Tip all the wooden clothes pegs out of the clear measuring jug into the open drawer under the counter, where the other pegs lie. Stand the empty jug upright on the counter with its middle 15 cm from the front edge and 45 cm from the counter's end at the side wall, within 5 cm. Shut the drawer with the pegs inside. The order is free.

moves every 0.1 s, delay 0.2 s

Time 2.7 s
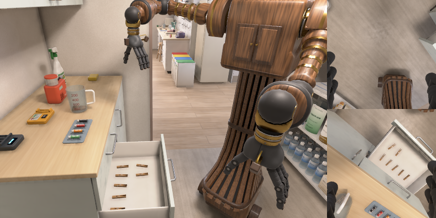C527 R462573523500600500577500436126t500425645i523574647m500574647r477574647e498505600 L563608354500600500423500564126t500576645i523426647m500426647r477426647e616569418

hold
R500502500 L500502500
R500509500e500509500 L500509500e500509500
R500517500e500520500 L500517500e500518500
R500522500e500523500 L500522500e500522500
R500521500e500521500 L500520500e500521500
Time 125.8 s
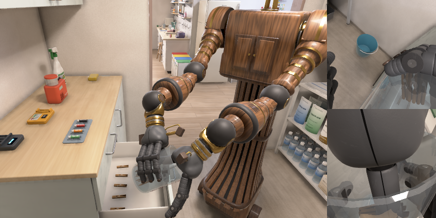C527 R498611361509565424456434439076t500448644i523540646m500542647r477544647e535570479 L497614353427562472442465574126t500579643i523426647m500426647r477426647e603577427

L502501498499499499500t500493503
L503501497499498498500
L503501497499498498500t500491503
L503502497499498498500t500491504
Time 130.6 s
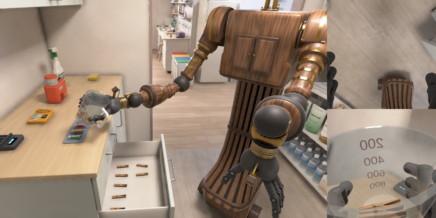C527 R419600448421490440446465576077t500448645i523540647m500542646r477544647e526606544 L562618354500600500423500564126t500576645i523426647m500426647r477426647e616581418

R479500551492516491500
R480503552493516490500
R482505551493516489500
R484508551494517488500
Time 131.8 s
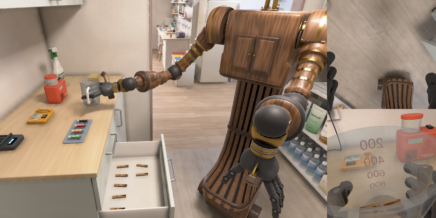C527 R399613511404527502503501600077t500448645i523540647m500542646r477544647e518598569 L562618354500600499423500564126t500576645i523426647m500426647r477426647e616581418

R500507503500501499500
R501504501
hold
hold
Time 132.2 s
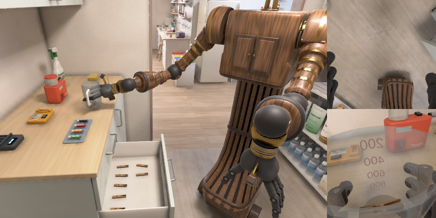C527 R399618516406532507508502600077t500448645i523540647m500542646r477544647e517598569 L562618354500600500423500564126t500576645i523426647m500426647r477426647e616581418

R503496496501498501500
R506494492503495502500
R511493488506492502500
R516491484508489503500
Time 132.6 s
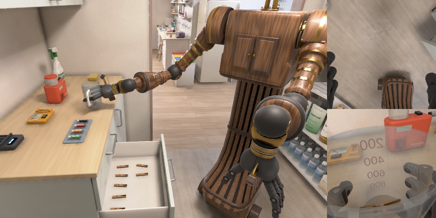C527 R400618514405531505506501600077t500448645i523540647m500542646r477544647e518599570 L562618354500600500423500564126t500576645i523426647m500426647r477426647e616581418

R524490478509485505500
R530491474511482506500
R536493472511481505500
R540496471511481505500
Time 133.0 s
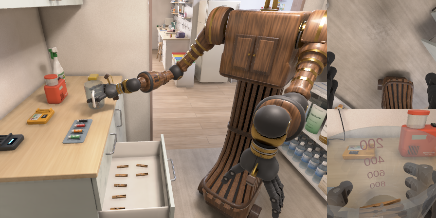C527 R406614507404526493490490599077t500448645i523540647m500542646r477544647e521600574 L562618354500600500423500564126t500576645i523426647m500426647r477426647e616581418

R542501472511481504500
R544505473510481504500
R545509475509481503500
R544513477509482502500
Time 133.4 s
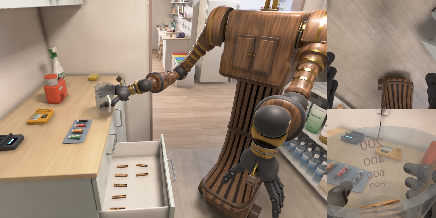C527 R424613494407523470464471589077t500448645i523540647m500542646r477544647e529602580 L563618354500600500423500564126t500576645i523426647m500426647r477426647e616581418

R543518478508483502500
R540523480508484501500
R536528483509485501500
R532533485509486502500
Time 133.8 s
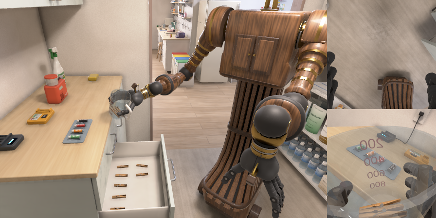C527 R444619483417524449444458571077t500448645i523540647m500542646r477544647e539606584 L563618354500600500423500564126t500576645i523426647m500426647r477426647e616581418

R526537487509488502500
R520540488510489502500
R514543489511490504500
R510543491511491505500
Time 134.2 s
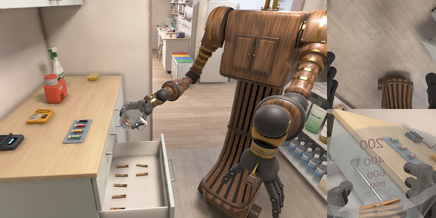C527 R458633476428529437433447552077t500448645i523540647m500542646r477544647e550610582 L563618354500600499423500564126t500576645i523426647m500426647r477426647e616581418

R507543492512492506500
R504541492514492508500
R502540492515492510500
R501538492516492511500
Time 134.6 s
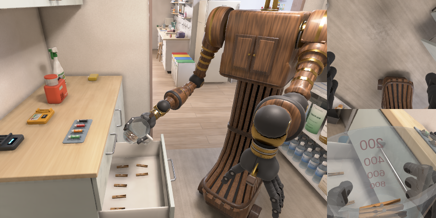C527 R463653471434535434432434532077t500448645i523540647m500542646r477544647e556614574 L563618354500600499423500564126t500576645i523426647m500426647r477426647e616581418

R500535493517491512500
R499532494517490514500
R498529494518490516500
R498525493519490517500
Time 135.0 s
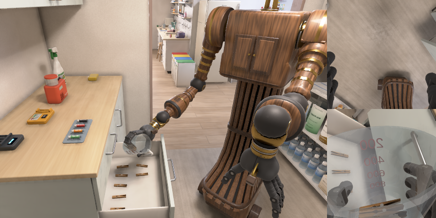C527 R463670468436540434443418506077t500448645i523540647m500542646r477544647e556616564 L563618354500600499423500564126t500576645i523426647m500426647r477426647e616581418

R498521492519489518500
R498518493519488519500
R498514493519488520500
R498510492519488521500
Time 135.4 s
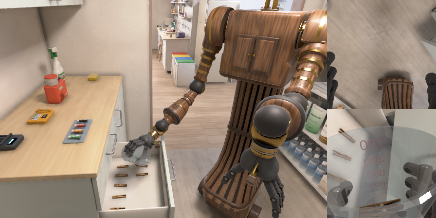C527 R462683464436541435473409470077t500448645i523540647m500542646r477544647e552617553 L563618354500600499423500564126t500576645i523426647m500426647r477426647e616581418

R498507491519488523500
R497503491519487524500
R497499490518486525500
R499496489517487526500
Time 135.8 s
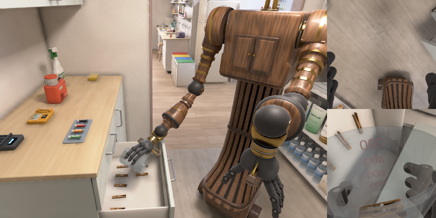C527 R461687461435538434506416446077t500448645i523540647m500542646r477544647e550616547 L563618354500600499423500564126t500576645i523426647m500426647r477426647e616581418

R501492487516487526500
R502489486515487527500
R503486487513488527500
R504485487512489526500
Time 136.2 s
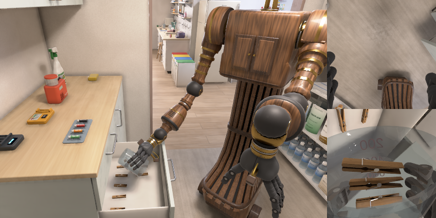C527 R460685454436529429552448432077t500448645i523540647m500542646r477544647e547615541 L562618354500600500423500564126t500576645i523426647m500426647r477426647e616581418

R505486488509491523500
R505487490507493519500
R504491493505496513500
R503494496502498508500
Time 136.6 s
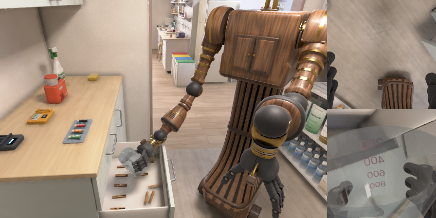C527 R462679449439517423575484436077t500448645i523540647m500542646r477544647e547615539 L563618354500600500423500564126t500576645i523426647m500426647r477426647e616581418

hold
R500499500500499501500
R500499500
hold
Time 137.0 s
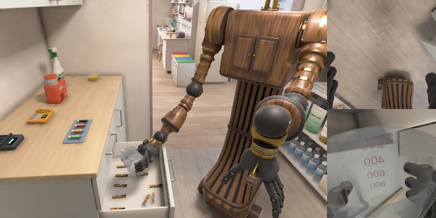C527 R463677447439513421579494438077t500448645i523540647m500542646r477544647e547614538 L563618354500600500423500564126t500576645i523426647m500426647r477426647e616581418

hold
R502497500499501499500
R504494501496501498500
R506490504493502497500
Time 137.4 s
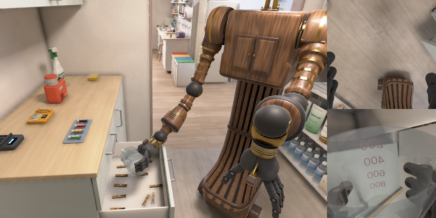C527 R463676447440513421579494439077t500448645i523540647m500542646r477544647e547614538 L563618354500600500423500564126t500576645i523426647m500426647r477426647e616581418

R507485506489504496500
R508478508485506494500
R507472511482507493500
R505466514479508493500
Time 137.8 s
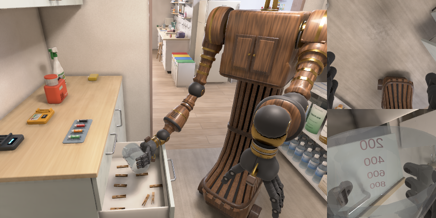C527 R466669450436504424574478436077t500448645i523540647m500542646r477544647e553617543 L562618354500600500423500564126t500576645i523426647m500426647r477426647e616581418

R502462516478508494500
R499461518477507494500
R496460520476507495500
R493459522476507496500
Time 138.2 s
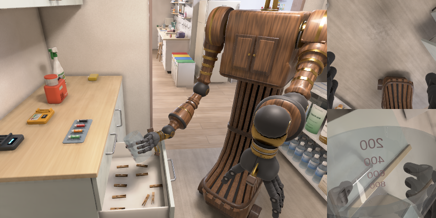C527 R467655456428490431564453439077t500448645i523540647m500542646r477544647e559618549 L563618354500600500423500564126t500576645i523426647m500426647r477426647e616581418

R491458523475507496500
R490459525475507496500
R488461527475507497500
R486462528474507498500
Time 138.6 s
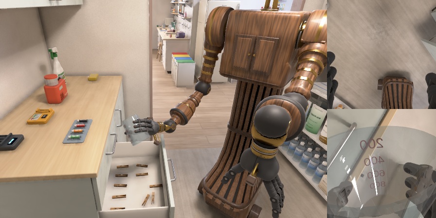C527 R463636466420473447554428456077t500448645i523540647m500542646r477544647e563618555 L563618354500600500423500564126t500576645i523426647m500426647r477426647e616581418

R485463529474507497500
R483466530474507497500
R481469531474507498500
R480472532473507498500
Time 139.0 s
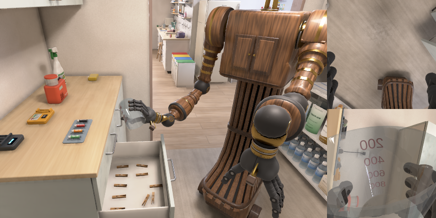C527 R457620479414461468546413483077t500448645i523540647m500542646r477544647e562618559 L562618354500600500423500564126t500576645i523426647m500426647r477426647e616581418

R478475532473507497500
R476478532473506497500
R475481531473506497500
R473486530473507497500
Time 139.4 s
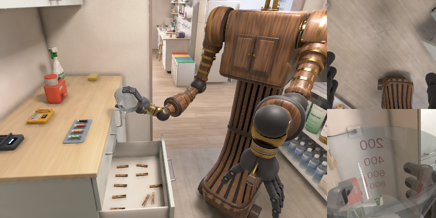C527 R447608494410457494542411516077t500448645i523540647m500542646r477544647e556617560 L563618354500600500423500564126t500576645i523426647m500426647r477426647e616581418

R470489529474507497500
R468492529475506496500
R467495528475505496500
R466498527475505496500
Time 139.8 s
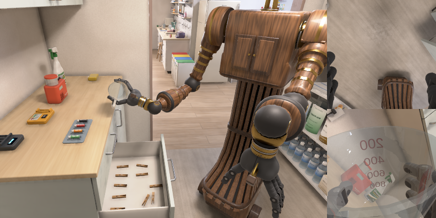C527 R433603510408466521540423550077t500448645i523540647m500542646r477544647e543614561 L563618354500600500423500564126t500576645i523426647m500426647r477426647e616581418

R465500526476506496500
R464502526477505495500
R463504526477505495500
R464506527477505495500
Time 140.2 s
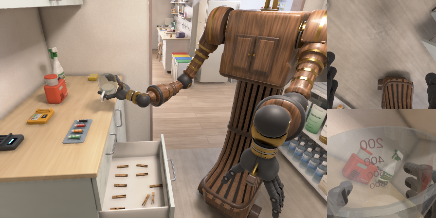C527 R417603522409483538540444573077t500448645i523540647m500542646r477544647e531608561 L563618354500600500423500564126t500576645i523426647m500426647r477426647e616581418

R465507528478504495500
R466509529478503496500
R468511529478503496500
R472512528479503495500
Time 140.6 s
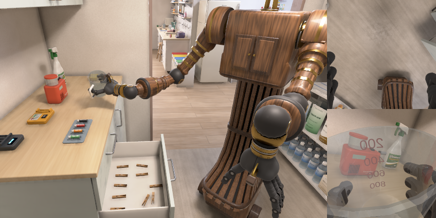C527 R401608534411504545542469585077t500448645i523540647m500542646r477544647e519600563 L562618354500600500423500564126t500576645i523426647m500426647r477426647e616581418

R475512527480503496500
R480513524483503497500
R486514519486502498500
R492513512490501498500
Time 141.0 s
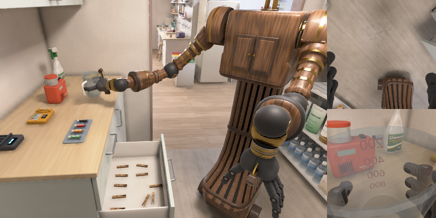C527 R390614546414523546545493589077t500448645i523540647m500542646r477544647e511593567 L562618354500600500423500564126t500576645i523426647m500426647r477426647e616581418

R495512507495500499500
R498508503498500500500
R500505501
R501502500
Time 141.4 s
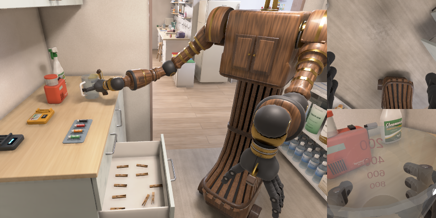C527 R387620550415528544546501589077t500448645i523540647m500542646r477544647e510592567 L563618354500600500423500564126t500576645i523426647m500426647r477426647e616581418

hold
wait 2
R500500501
R500502501
R501503500
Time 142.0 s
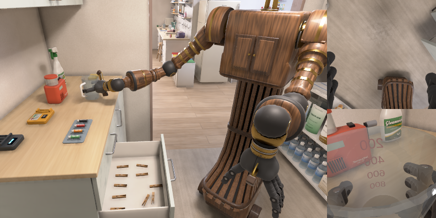C527 R387621550415528544546501589077t500448645i523540647m500542646r477544647e510592567 L562618354500600500423500564126t500576645i523426647m500426647r477426647e616581418

R501504500
R500504500
R500503500
R501504500
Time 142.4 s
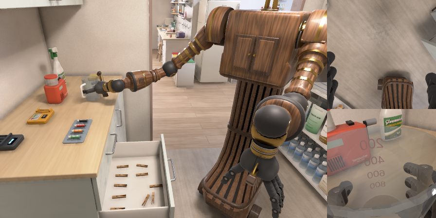C527 R387622550415528544546501589077t500448645i523540647m500542646r477544647e510592567 L562618354500600500423500564126t500576645i523426647m500426647r477426647e616581418

R500499500
hold
hold
hold
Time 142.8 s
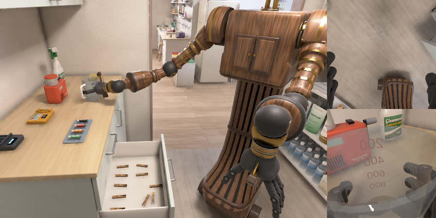C527 R387623550415528544546501589077t500448645i523540647m500542646r477544647e510592566 L563618354500600500423500564126t500576645i523426647m500426647r477426647e616581418

R501499500
hold
Rt500519500i500487498m500487498r500487498
R501500500t500509501i500494500m500494500r500494500
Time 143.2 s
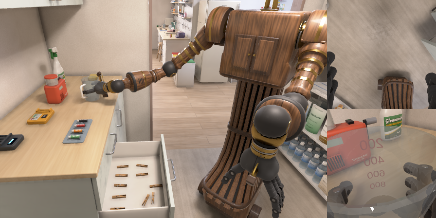C527 R387623550415528544546501589077t500448645i523540647m500542646r477544647e510592566 L563618354500600500423500564126t500576645i523426647m500426647r477426647e616581418

Rt500499500i500500501m500500501r500500501
Rt500498500i500501500m500501500r500501500
Rt500497500i500502500m500502500r500502500
Rt500497500i500503500m500503500r500503500
Rt500493500i500514500m500512500r500509500
Rt500484500i500523499m500519500r500517500
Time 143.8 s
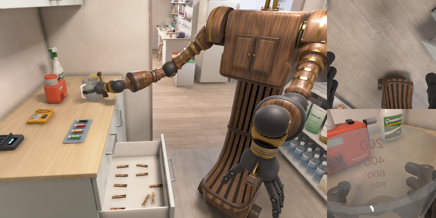C527 R387623550415528544546501589082t500445644i523542647m500545647r477547647e510593566 L563618354500600500423500564126t500576645i523426647m500426647r477426647e616581418

Rt500490500i500518499r500514499
Rm500509499r500509499
Rt500501500
Rm500501500r500501500
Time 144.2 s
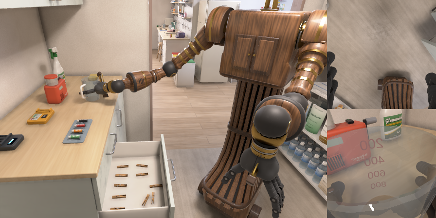C527 R387623550415528544546501589112t500433645i523562647m500562647r477562647e510593566 L563618354500600500423500564126t500576645i523426647m500426647r477426647e616581418

Rt500501500
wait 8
R503499499
R507498496
R515496493
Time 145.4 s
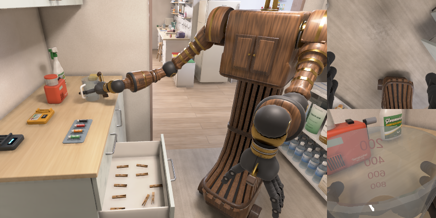C527 R387623550415528544546501589112t500434645i523563647m500564647r477563647e510593566 L563618354500600500423500564126t500576645i523426647m500426647r477426647e616581418

R523493489
R529491485
R533489483
R531489484
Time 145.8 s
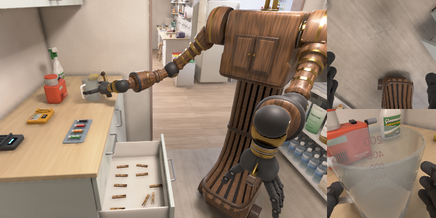C527 R395621546415528544546501589112t500435645i523563647m500564647r477563647e513594570 L563618354500600500423500564126t500576645i523426647m500426647r477426647e616581418

R526490486
R518492491
R509496496
hold
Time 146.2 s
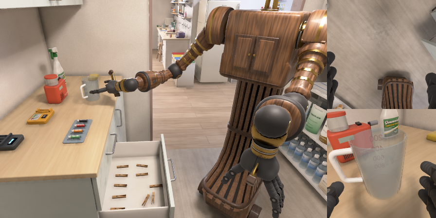C527 R409616539415528544546501589112t500434645i523563647m500564647r477563647e519598574 L563618354500600500423500564126t500576645i523426647m500426647r477426647e616581418

hold
R501499500t500501500i500499500r500499500
R504498499500500501500t500506500i500495500m500495500r500495500
R509498498500500502500
R517500497502499505500i500495500m500495500r500495500
